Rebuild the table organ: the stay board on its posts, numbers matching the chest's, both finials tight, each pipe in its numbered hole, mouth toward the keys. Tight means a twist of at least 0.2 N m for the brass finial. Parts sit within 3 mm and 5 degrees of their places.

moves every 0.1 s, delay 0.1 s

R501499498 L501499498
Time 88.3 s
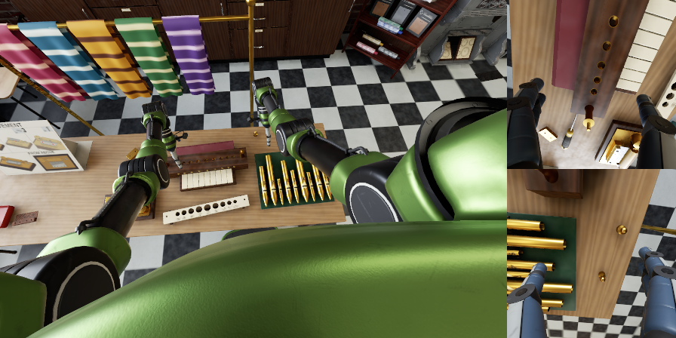C568 R513712386500600500473500596126t500425646i512574647m488574647e530626325 L406712356500600500527500404126t500575645i512426647m488426647e423626295 E484568

hold
hold
hold
hold
R500498498 L500498498
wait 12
R501498500501501500500t500501500i500499500m500499500 L499499498501499501500t500499500i500501500m500501500
R502494507504507499500t500509500i500491500m500491500 L490499496502493503500t500491500i500509500m500509500
R504490515507513498500t500512500i500488500m500488500 L481500494504487507500t500488500i500512500m500512500
R505486521510518497500t500511499i500489499m500489499 L473500491506482509500t500489500i500511500m500511500
R506484523511521496500t500510499i500490499m500490499 L471501490506479510500t500489500i500511500m500511500
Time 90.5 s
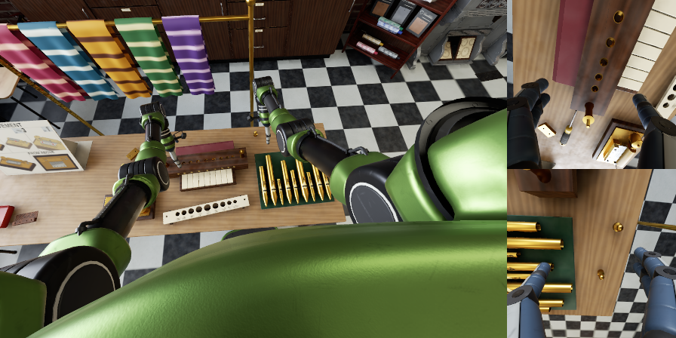C568 R513710389502600504482496598111t500435646i512563647m488563647e531626324 L402712356495600502535504406112t500565646i512436647m488436647e423629291 E484568

R507483523511522496500t500511500i500489500m500489500 L470501489506478510500t500489500i500511500m500511500
R507482522510522497500t500512500i500488500m500488500 L471501488506478510500t500489500i500511500m500511500
R508482521509522498500t500512500i500488500m500488500 L471502487506478509500t500498500i500501500m500501500
R508481520509523498500t500512500i500488500m500488500 L472502486506478509500t500487500i500510500m500510500
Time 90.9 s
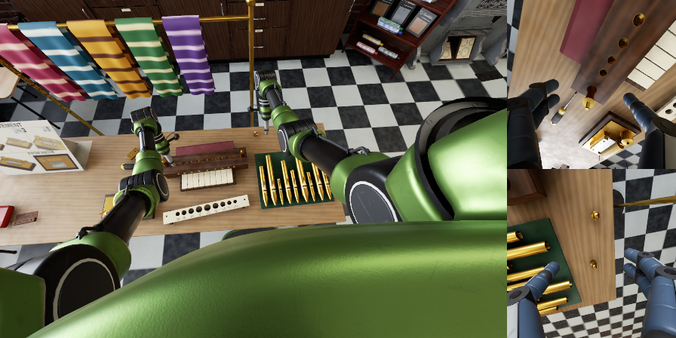C568 R515706397508599514503486599087t500447646i512552647m488552647e532626325 L393713353485599506554514417089t500553646i512448647m488448647e421633286 E484568

R508481518509523498500t500512500i500488500m500488500 L473502485506478509500t500496500i500504500m500504500
R508480517508523499500t500512500i500488500m500488500 L475501483505477508500
R508480515508523500500t500512500i500488500m500488500 L476501482505477508500
R508479514507523500500t500504500i500497500m500497500 L476500481505477507500
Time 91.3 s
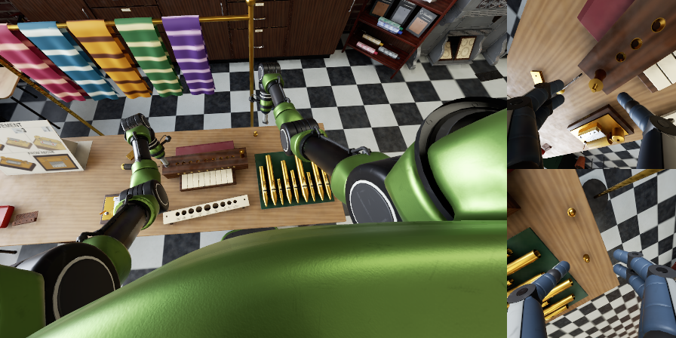C568 R518699405515596521531475592054t500464646i512535647m488535647e534626325 L383714348472596507573526437077t500547646i512453647m488453647e420638277 E484568

R507479513506524500500t500514497i500489498m500489498 L478501480505477507500
R507479512506524501500t500503500i500498500m500498500 L479501480505477507500
R507479510505524502500t500512497i500490498m500490498 L480501479505477506500
R507479509505524502500t500497501i500501501m500501501 L481501478505477506500
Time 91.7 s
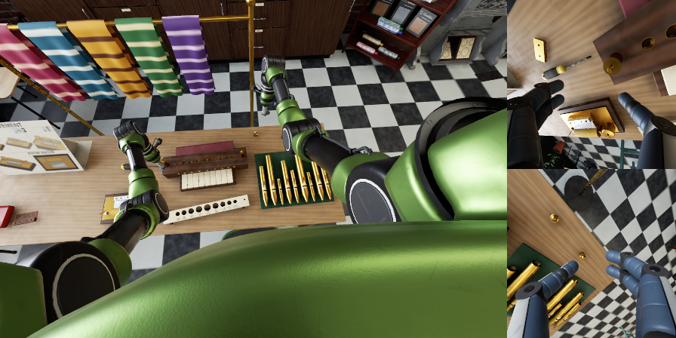C568 R520693409521595523552469580036t500474644i512527646m488527646e535626325 L376714343464593504584534457078t500548646i512453647m488453647e420641272 E484568

R507478508504524503500i500501501m500501501 L482500477505477505500
R506478506503523503500 L484500477505477505500
R505478505503523504500 L485500476505476504500
R504477504503523504500 L487501476505476504500
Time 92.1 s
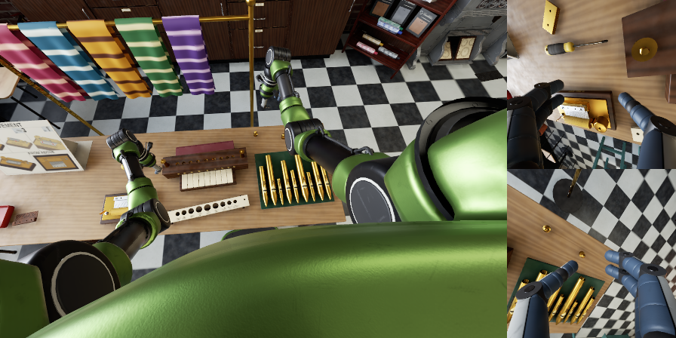C568 R523685413525595521575468558039t500471645i512527647m488527647e537627325 L369715335458591498590542486078t500548646i512453647m488453647e421645264 E484568

R504477503502524505500 L487500476505476504500
R503477502501524506500 L489500475505476503500
R502477501501524507500 L490500475505476503500
R501477500500523507500 L492501475505476502500
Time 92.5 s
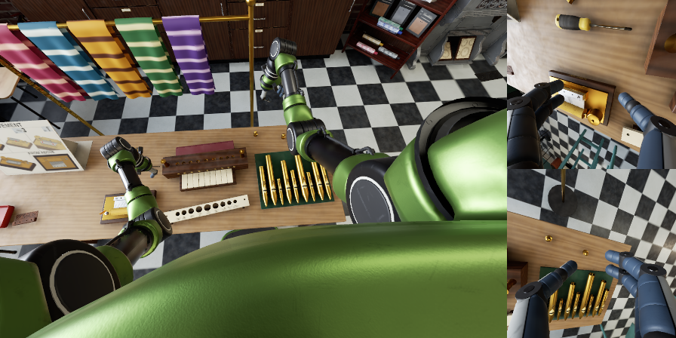C568 R524679414525596517588471538039t500471645i512527647m488527647e538627325 L365715328456589491589545510078t500548646i512453647m488453647e422646259 E484568

R500477499500523507500 L493501475505476502500
R499476499499523508500 L494500476505477502500
R498475498499522509500 L495501476505477501500
R498475498498522510500 L496501476505476501500
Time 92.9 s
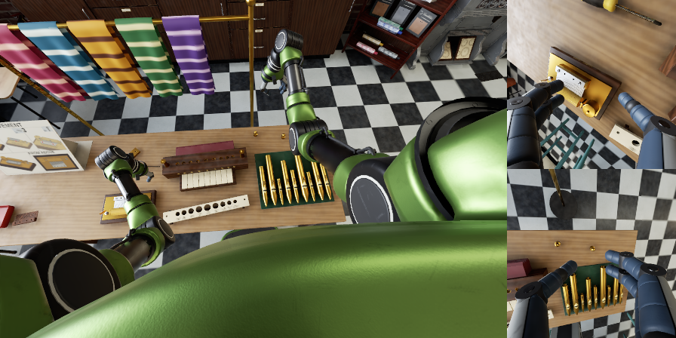C568 R524671414520597510597479513039t500471645i512527647m488527647e540627325 L362715320457589484581545537078t500548646i512453647m488453647e424649254 E484568

R496475497497522510500 L498501476506476501500
R495474496497522511500 L499501477506476500500
R494473495497521511500 L500501477506477500500
R495474495497520511500 L500500478506477499500
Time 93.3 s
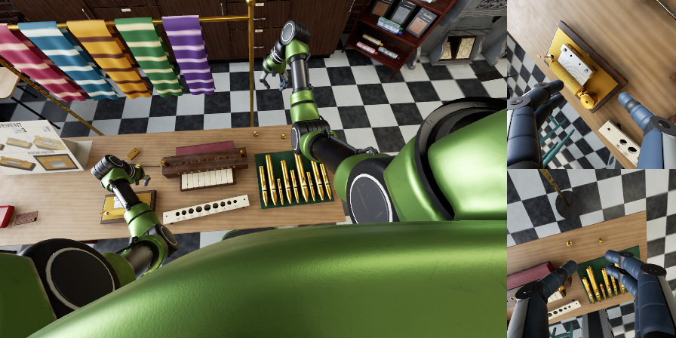C568 R522663413511599504599490488039t500471645i512527647m488527647e542627325 L361716312462590479568543560078t500548646i512453647m488453647e427650248 E484568

R496481496497514508500 L501501478506476499500
L502501479507476499500
L503501480507476499500
L504501481507477499500
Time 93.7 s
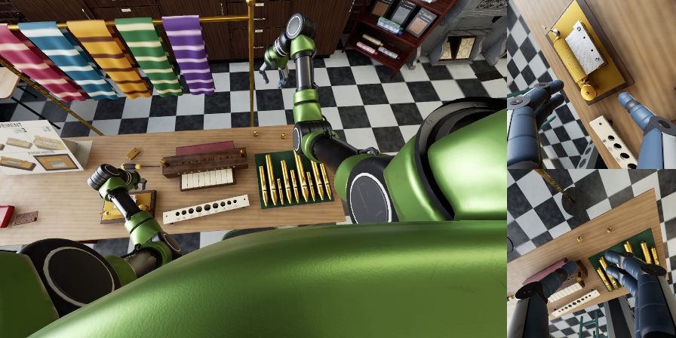C568 R520656412501600499595499470039t500471645i512527647m488527647e543628325 L361716304471592476546536581078t500548646i512453647m488453647e431652242 E484568

L504500482507477498500
L505500483508477498500
L506500484508477497500
L506500484508477497500
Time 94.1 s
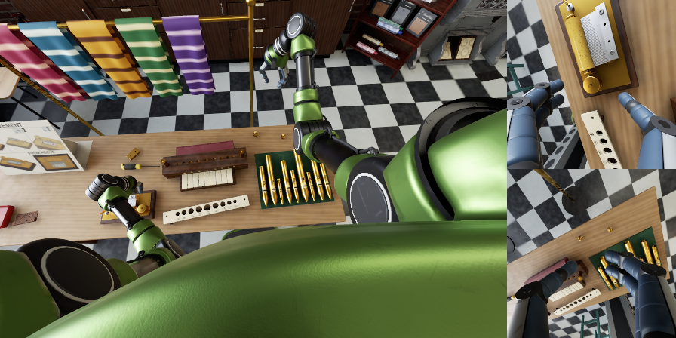C568 R520656412501600499595499470039t500471645i512527647m488527647e543628325 L362717299479595477523528593078t500548646i512453647m488453647e435653237 E484568

L506500485509478497500
L506500486509478497500
L507499487509478497500
L507499488509478496500
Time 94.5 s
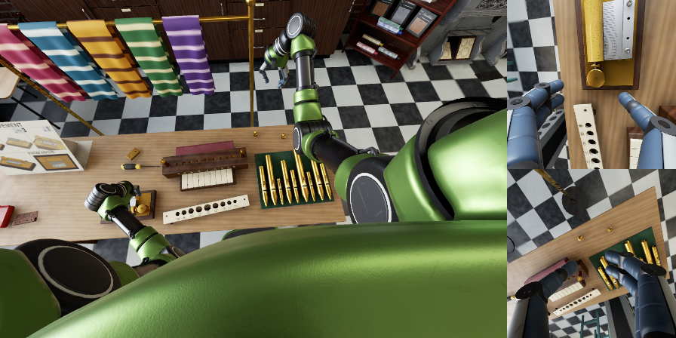C568 R520656412501600499595499470039t500471645i512527647m488527647e543628325 L364717295487597482502519598078t500548646i512453647m488453647e439653234 E484568

L507499489510478496500
L507500490510478496500
L507500491510478496500
L506500491510480496500
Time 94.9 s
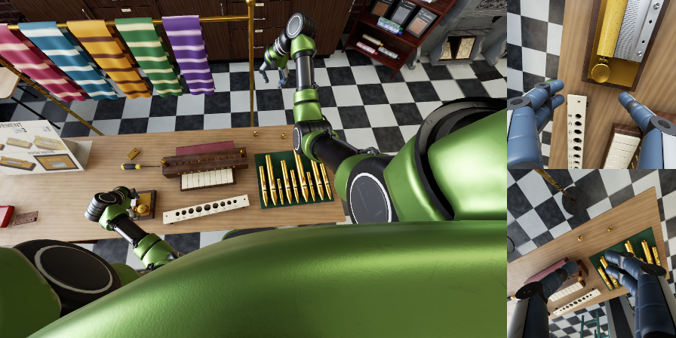C568 R520656412501600499595499470039t500471645i512527647m488527647e543628326 L367717291496599490477508597078t500548646i512453647m488453647e444653230 E484568

L505500494508486497500
L503500496504492499500
hold
R500499499
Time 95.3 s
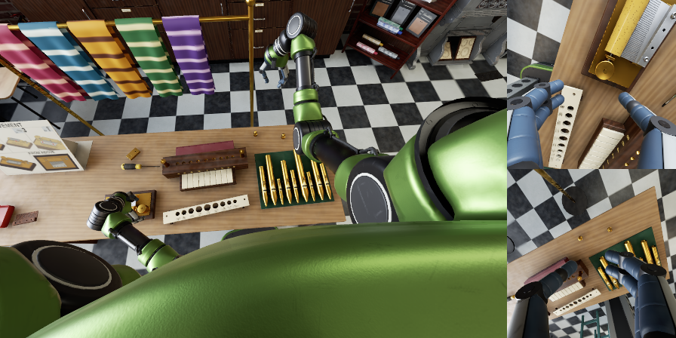C568 R520656412501600499595499470039t500471645i512527647m488527647e543628326 L368717290500600499460501592078t500548646i512453647m488453647e448653228 E484568

hold
hold
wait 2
R501498497 L501499498
hold
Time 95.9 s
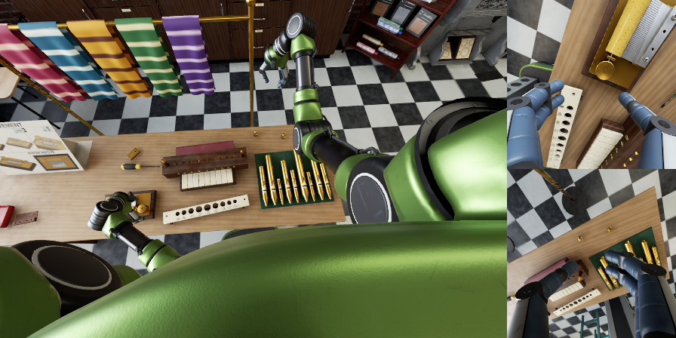C568 R520656412501600499595499470039t500471645i512527647m488527647e543628326 L369717290500600499459501591078t500548646i512453647m488453647e448652227 E484568

hold
hold
hold
B498497498
B494489493
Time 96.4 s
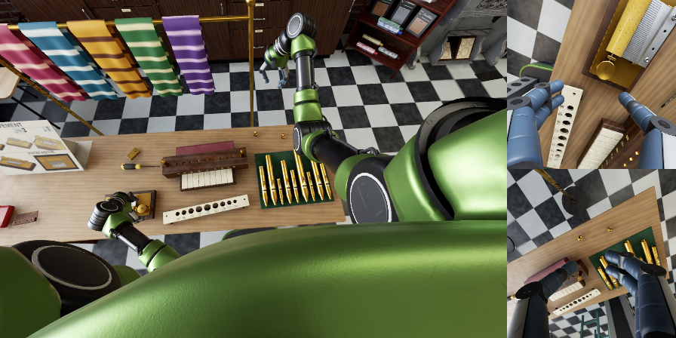C568 R520656412501600499595499470039t500471645i512527647m488527647e543628325 L369717289500600499459501591078t500548646i512453647m488453647e448652227 E484568

B487478487
L504497498 B479467480
B473458474
B470452470
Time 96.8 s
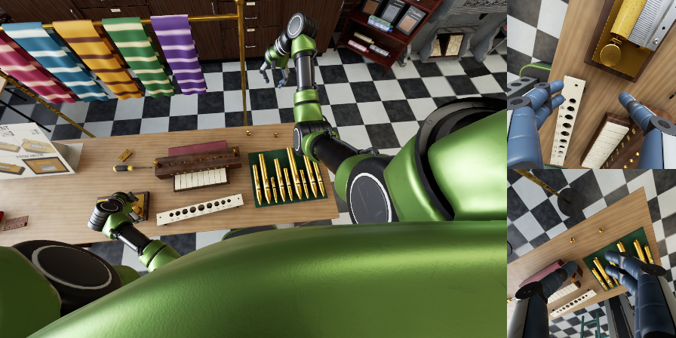C568 R522656411502600499595498470039t500471645i512527647m488527647e547628324 L371718289501600499459501591078t500548646i512453647m488453647e453652226 E484568

B468448468
B467447468
B468450469
B471456472
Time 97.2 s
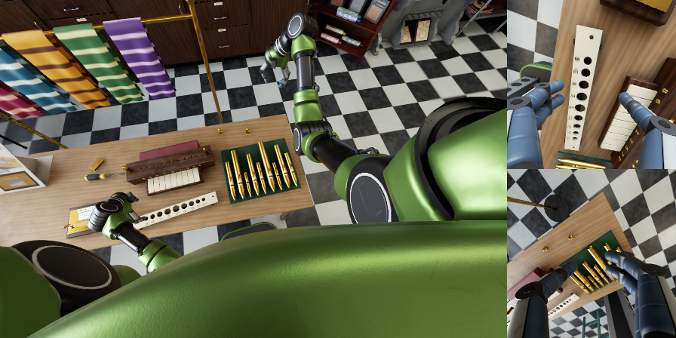C568 R520656412500600499595499470039t500471645i512527647m488527647e542628325 L368717289500600499459501591078t500548646i512453647m488453647e447652227 E484568

B476463476
B483472482
B490483489
R495500500500500500500
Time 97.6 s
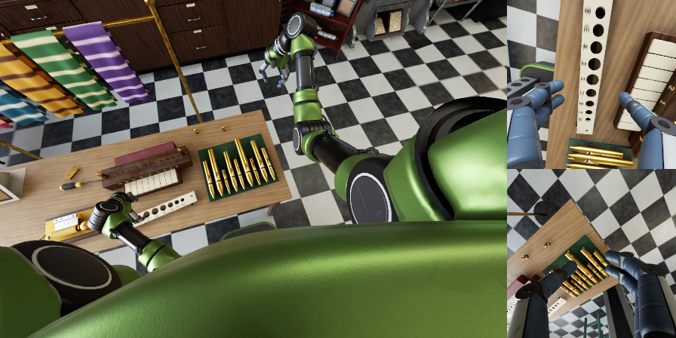C568 R519656412500600499595500470039t500471645i512527647m488527647e540628326 L367716290500600499459501591078t500548646i512453647m488453647e446653228 E484568

hold
hold
hold
hold
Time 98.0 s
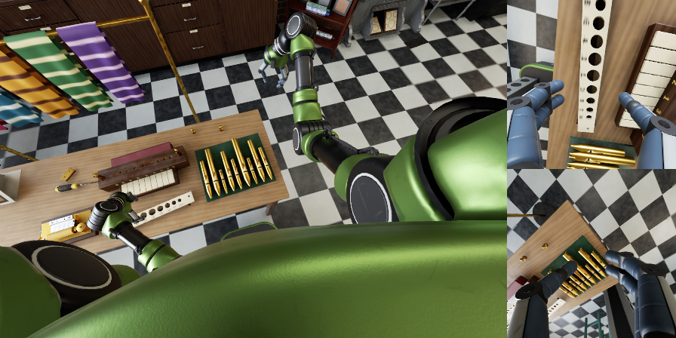C568 R520656412501600499595499470039t500471645i512527647m488527647e544628325 L369718289500600499459501591078t500548646i512453647m488453647e449652227 E484568

hold
hold
hold
hold
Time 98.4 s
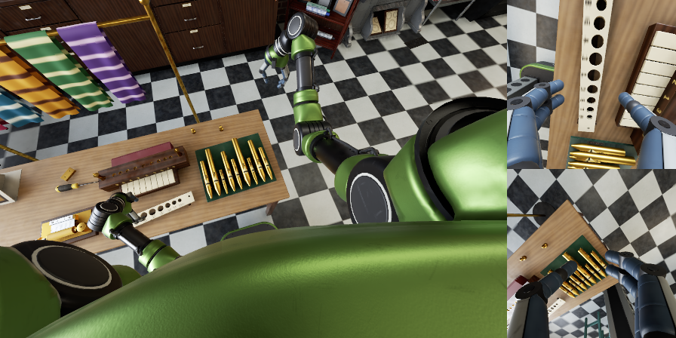C568 R520656412500600499595500470039t500471645i512527647m488527647e542628325 L368717289500600499459501591078t500548646i512453647m488453647e448652227 E484568

hold
hold
hold
hold
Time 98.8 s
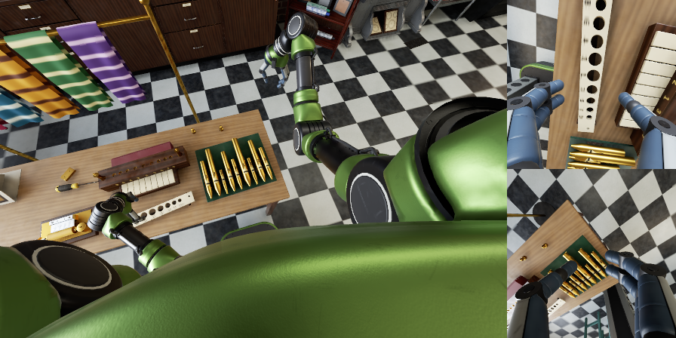C568 R520656412500600499595500470039t500471645i512527647m488527647e543628325 L369717289500600499459501591078t500548646i512453647m488453647e449652227 E484568

L502515499
L502532500
L502543500501500500500
L502544500
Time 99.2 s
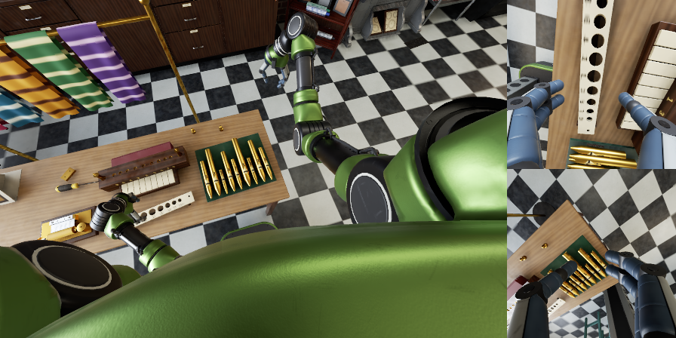C568 R520656412500600499595500470039t500471645i512527647m488527647e543628325 L369721289500600499459501591078t500548646i512453647m488453647e448653228 E484568

L501540499
L501534499
L501522499
hold
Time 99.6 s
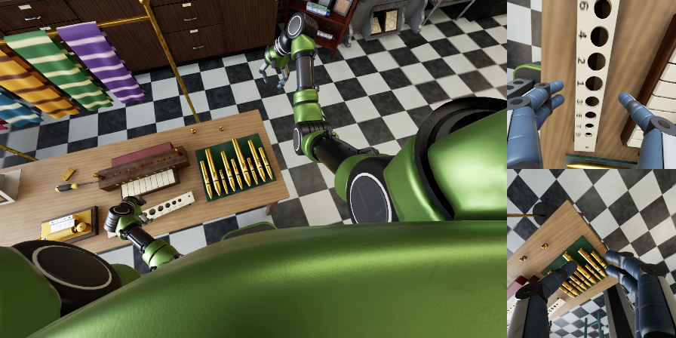C568 R520656412500600499595500470039t500471645i512527647m488527647e543628325 L369736289500600500459500591078t500548646i512453647m488453647e445653229 E484568

hold
hold
L500500499
hold
L500504498
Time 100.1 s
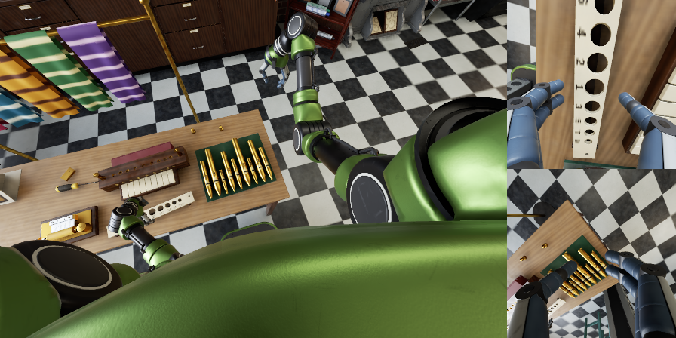C568 R520656412500600499595500470039t500471645i512527647m488527647e543628325 L369738289500600500459500591078t500548646i512453647m488453647e445653229 E484568

L499512498t500495500i500504500m500504500
L499519498t500498500i500503500m500503500
L499521499t500496500i500504500m500504500
L499518499t500488498i500509499m500509499
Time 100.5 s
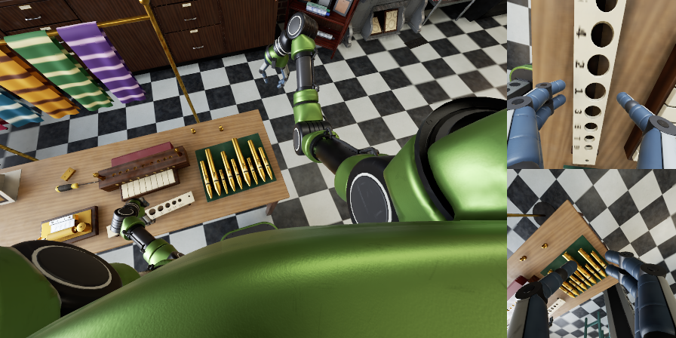C568 R520656412500600499595500470039t500471645i512527647m488527647e543628325 L369742289500600500459500591073t500545646i512456647m488456647e444653230 E484568

L500513499t500497500i500502500m500502500
L500508499t500502500i500498500m500498500
Li500496500m500496500
Li500498500m500498500
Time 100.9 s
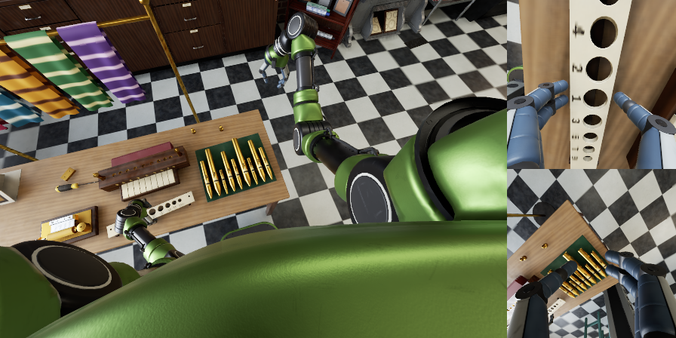C568 R520656412500600499595500470039t500471645i512527647m488527647e543628325 L369747289500600500459500591067t500542646i512458647m488458647e442653231 E484568

hold
Lt500491500i500509500m500509500
Lt500498500i500502500m500502500
Lt500492499i500506499m500506499
Lt500495500i500505500m500505500
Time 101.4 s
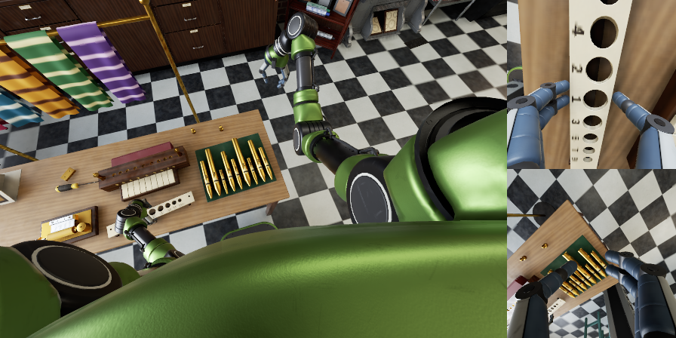C568 R520656412500600499595500470039t500471645i512527647m488527647e543628325 L369747289500600500459500591061t500539646i512461647m488461647e442653231 E484568

hold
Li500502500m500502500
Lt500490498i500507499m500507499
Lt500483496i500512498m500512498
Lt500481495i500514497m500514497
Lt500481495i500516497m500516497
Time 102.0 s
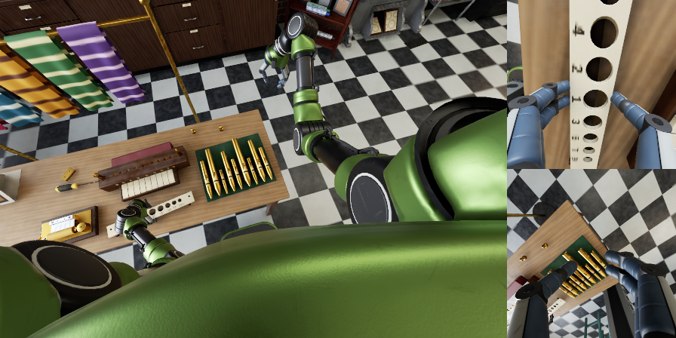C568 R520656412500600499595500470039t500471645i512527647m488527647e543628325 L369747289500600500459500591054t500534645i512464647m488464647e442653232 E484568

hold
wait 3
L500485503
L498471509
L494460525500501500500
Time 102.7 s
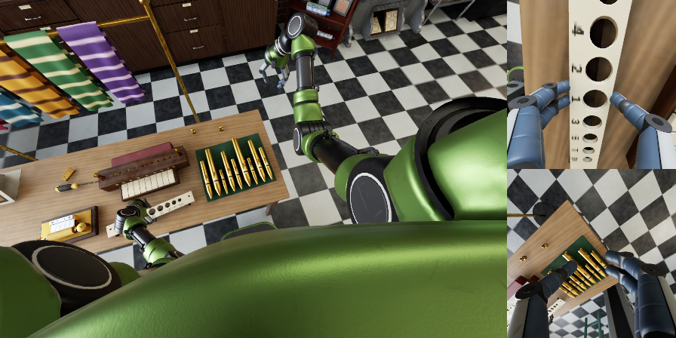C568 R520656412500600499595500470039t500471645i512527647m488527647e543628325 L369745290500600500459500591053t500534645i512464646m488464646e442653231 E484568

L490458540500502500500
L486458551500503500500
L485459556500503500500
L485459557500504500500
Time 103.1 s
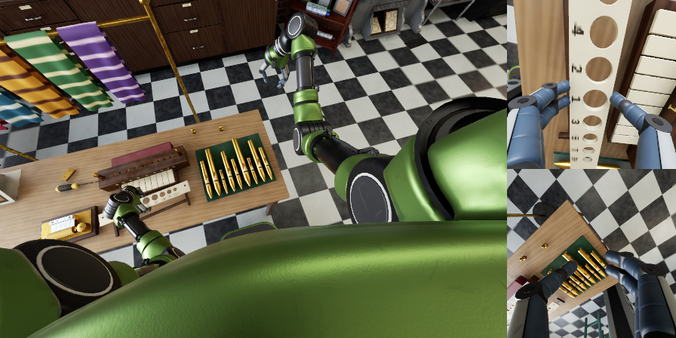C568 R520656412500600499595500470039t500471645i512527647m488527647e543628325 L365731303500600500461500592053t500534645i512464646m488464646e439653234 E484568

L485459558
L485459557501504500500
L486461554
L491471539501503500500
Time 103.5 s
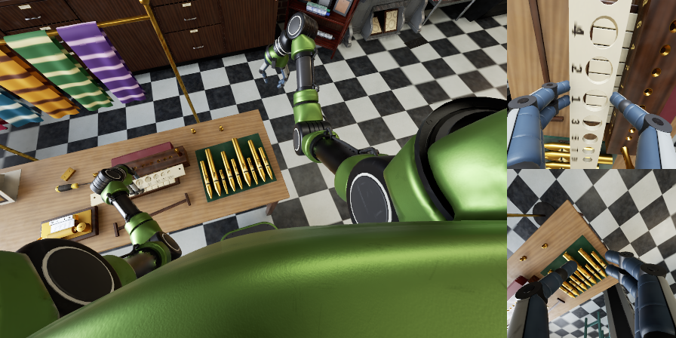C568 R520656412500600499595500470039t500471645i512527647m488527647e543628325 L360717324500600500466500594053t500534645i512464646m488464646e427651246 E484568

hold
L499494506
L500498500500500500500
L500498499
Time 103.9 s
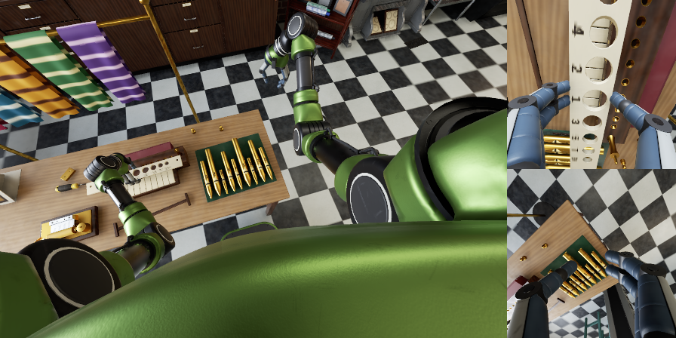C568 R520656412500600499595500470039t500471645i512527647m488527647e543628325 L359713330500600500467500594053t500534645i512464646m488464646e424649250 E484568

hold
hold
L495500514
L490501528500500499500
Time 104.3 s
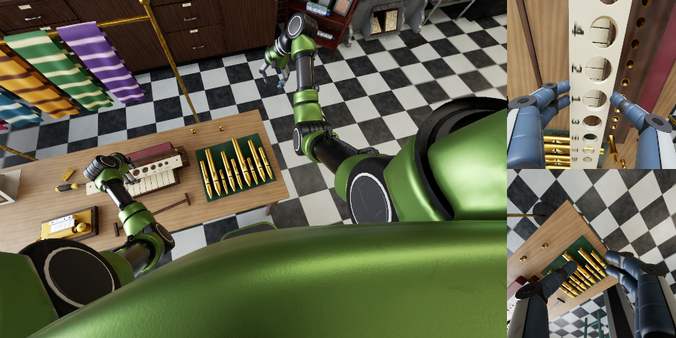C568 R520656412500600499595500470039t500471645i512527647m488527647e543628325 L358713331500600500467500594053t500534645i512464646m488464646e423649251 E484568

L486501539
L485502541
L487503534
L491504525
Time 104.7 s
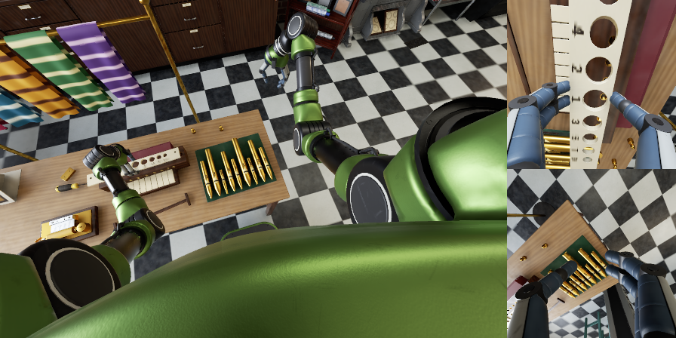C568 R520656412500600499595500470039t500471645i512527647m488527647e543628325 L354714342501600499467501594053t500534645i512464646m488464646e417645259 E484568

L496503513
hold
hold
hold
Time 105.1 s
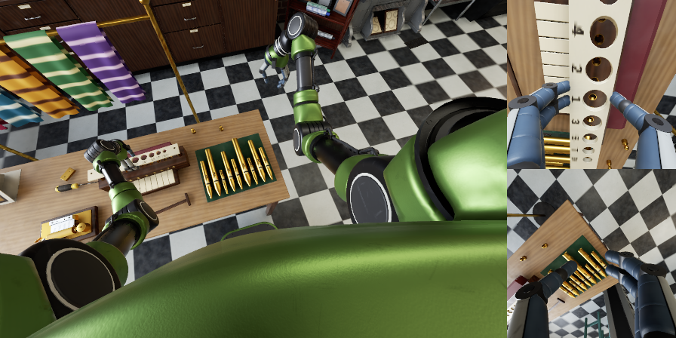C568 R520656411500600499595500470039t500471645i512527647m488527647e543628325 L352715347501600499467501594053t500534645i512464646m488464646e413642265 E484568

hold
hold
L500500500
L500502500500499500500
L500504499
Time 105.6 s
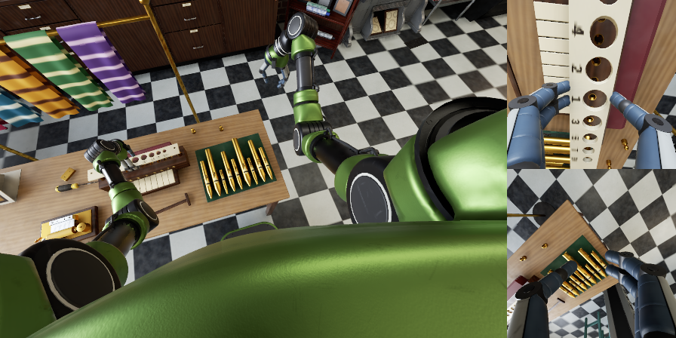C568 R520656412500600499595500470039t500471645i512527647m488527647e543628325 L352716347501600500467501594053t500534645i512464646m488464646e413641266 E484568

L501505499
L501505499
L501505499
L500505499
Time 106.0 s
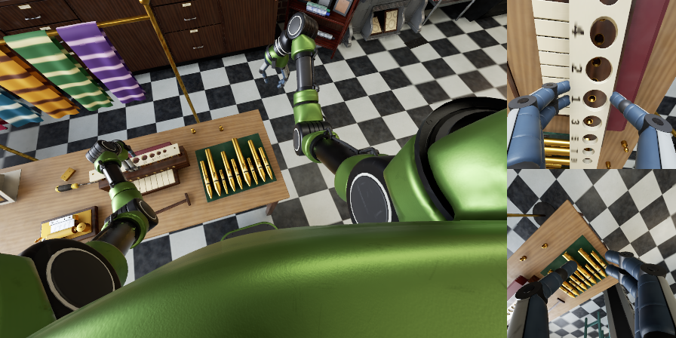C568 R520656412500600499595500470039t500471645i512527647m488527647e543628325 L352717347501600500466501594053t500534645i512464646m488464646e412641266 E484568

L500506499
L501506499
L501506499
L501504499
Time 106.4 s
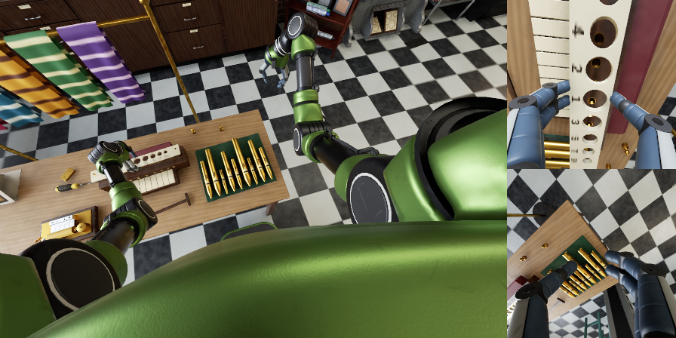C568 R520656412500600499595500470039t500471645i512527647m488527647e543628325 L352720347501600500466501594053t500534645i512464646m488464646e412641267 E484568

hold
hold
hold
Lt500491499i500508499m500508499
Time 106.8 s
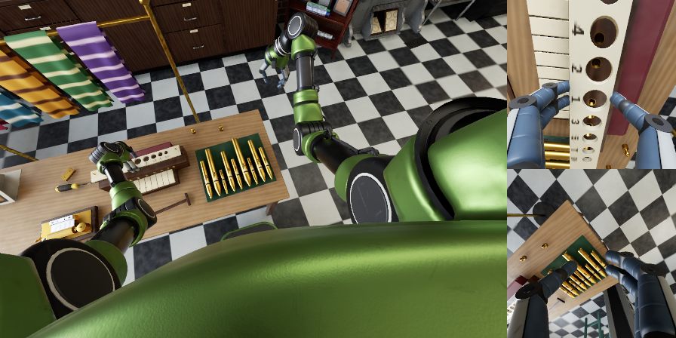C568 R520656412500600499595500470039t500471645i512527647m488527647e543628325 L352721348501600500466501594053t500534645i512464646m488464646e411641267 E484568

L501500499t500501500i500501500m500501500
Lt500501500i500499500m500499500
Lt500502500i500497500m500497500
Lt500503500i500496500m500496500
L500499499t500509500i500492500m500492500
